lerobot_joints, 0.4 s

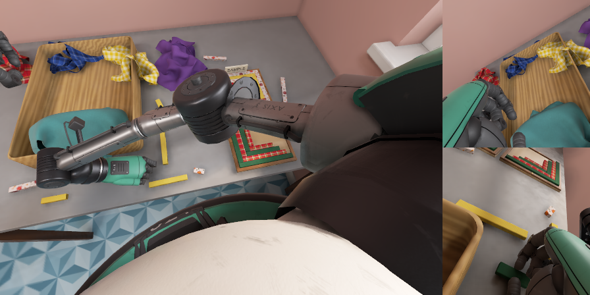R joints 65 -17 -102 58 64 -110 -165, 357 82 2, 20 -4 -98, -34 -94 -3, 3, tips 18 33 106, 19 59 108, 6 43 72, -10 40 63, -21 39 57. L joints 66 50 -48 125 52 -98 57, 468 155 302, 0 0 -100, -100 -1 0, 9, tips 18 -30 107, 18 -64 108, 6 -43 74, -10 -40 66, -22 -39 59. Torso joints 295. Base. Head -27 61. Camera 89 -30 548, 37 -23 -90, -46 -89 3
{"right_j1.pos": 65.2, "right_j2.pos": -16.6, "right_j3.pos": -102.2, "right_j4.pos": 58.2, "right_j5.pos": 64.4, "right_j6.pos": -110.1, "right_j7.pos": -165.3, "right_grip.pos": 4, "right_thumb_x.pos": 18.0, "right_thumb_y.pos": 32.9, "right_thumb_z.pos": 106.1, "right_index_x.pos": 18.7, "right_index_y.pos": 59.4, "right_index_z.pos": 107.6, "right_middle_x.pos": 6.5, "right_middle_y.pos": 43.3, "right_middle_z.pos": 71.6, "right_ring_x.pos": -9.6, "right_ring_y.pos": 40.5, "right_ring_z.pos": 63.5, "right_little_x.pos": -20.8, "right_little_y.pos": 39.1, "right_little_z.pos": 57.3, "left_j1.pos": 66.4, "left_j2.pos": 49.9, "left_j3.pos": -48.3, "left_j4.pos": 124.6, "left_j5.pos": 51.6, "left_j6.pos": -98.3, "left_j7.pos": 57.5, "left_grip.pos": 9, "left_thumb_x.pos": 17.7, "left_thumb_y.pos": -29.9, "left_thumb_z.pos": 106.8, "left_index_x.pos": 17.9, "left_index_y.pos": -63.9, "left_index_z.pos": 107.6, "left_middle_x.pos": 5.8, "left_middle_y.pos": -43.3, "left_middle_z.pos": 74.3, "left_ring_x.pos": -10.2, "left_ring_y.pos": -40.3, "left_ring_z.pos": 65.6, "left_little_x.pos": -21.6, "left_little_y.pos": -38.6, "left_little_z.pos": 59.1, "t1.pos": 294.5, "forward.pos": 0.0, "left.pos": 0.0, "turn_left.pos": 0.0, "pan.pos": -27.4, "tilt.pos": 60.6}

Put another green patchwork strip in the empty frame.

{"right_j1.pos": 65.8, "right_j2.pos": -15.7, "right_j3.pos": -101.4, "right_j4.pos": 60.1, "right_j5.pos": 64.9, "right_j6.pos": -111.2, "right_j7.pos": -164.2, "right_grip.pos": 0, "right_thumb_x.pos": 18.6, "right_thumb_y.pos": 38.7, "right_thumb_z.pos": 103.1, "right_index_x.pos": 19.4, "right_index_y.pos": 53.4, "right_index_z.pos": 104.5, "right_middle_x.pos": 6.5, "right_middle_y.pos": 43.5, "right_middle_z.pos": 66.8, "right_ring_x.pos": -9.5, "right_ring_y.pos": 40.4, "right_ring_z.pos": 58.7, "right_little_x.pos": -20.8, "right_little_y.pos": 39.1, "right_little_z.pos": 54.3, "left_j1.pos": 66.4, "left_j2.pos": 49.9, "left_j3.pos": -48.3, "left_j4.pos": 124.6, "left_j5.pos": 51.6, "left_j6.pos": -98.3, "left_j7.pos": 57.5, "left_grip.pos": 9, "left_thumb_x.pos": 17.7, "left_thumb_y.pos": -29.4, "left_thumb_z.pos": 107.0, "left_index_x.pos": 17.8, "left_index_y.pos": -63.8, "left_index_z.pos": 107.5, "left_middle_x.pos": 6.2, "left_middle_y.pos": -43.4, "left_middle_z.pos": 74.1, "left_ring_x.pos": -10.2, "left_ring_y.pos": -40.3, "left_ring_z.pos": 65.8, "left_little_x.pos": -21.3, "left_little_y.pos": -38.6, "left_little_z.pos": 59.1, "t1.pos": 294.5, "forward.pos": 0.0, "left.pos": 0.0, "turn_left.pos": 0.0, "pan.pos": -27.4, "tilt.pos": 60.5}
